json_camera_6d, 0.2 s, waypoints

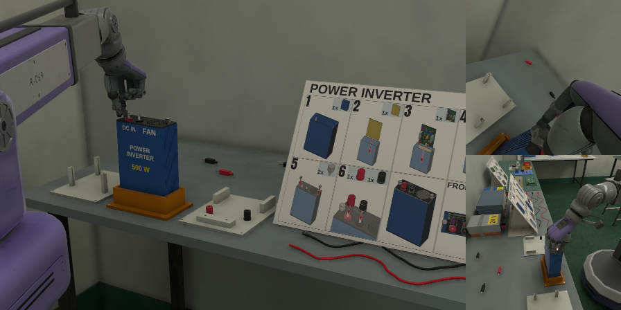R -248 -98 1433, 3 95 30, 27 -29 92, 0, tips 20 44 120, 17 57 121, 7 35 81, -8 31 75, -18 31 66. Base. Camera 535, -2 -96 -29
{"arm": {"position": [-0.248, -0.098, 1.433], "rotation": [-0.961, -0.053, 0.270, 0.273, -0.294, 0.916], "gripper": 0.000, "thumb": [0.020, 0.044, 0.120], "index": [0.017, 0.057, 0.121], "middle": [0.007, 0.035, 0.081], "ring": [-0.008, 0.031, 0.075], "little": [-0.018, 0.031, 0.066]}, "base": [0.000, 0.000, 0.000]}

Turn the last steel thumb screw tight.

{"arm": {"position": [-0.247, -0.098, 1.432], "rotation": [-0.961, -0.053, 0.270, 0.274, -0.293, 0.916], "gripper": 0.001, "thumb": [0.018, 0.034, 0.122], "index": [0.015, 0.065, 0.123], "middle": [0.007, 0.035, 0.081], "ring": [-0.008, 0.031, 0.075], "little": [-0.018, 0.032, 0.066]}, "base": [0.000, 0.000, 0.000]}
